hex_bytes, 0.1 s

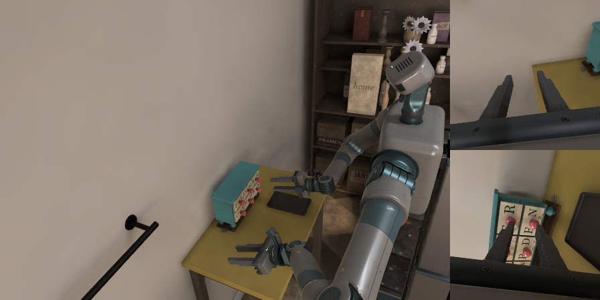R 130 1065 1325, -85 25 46, 24 97 -7, 42. L -68 969 823, -79 43 44, 49 0 87, 48. Base. Camera 1199, -6 53 84, 99 11 0

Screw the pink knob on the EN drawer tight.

8077E57DC80F81D7D7AC98008008008008008009FA800800800
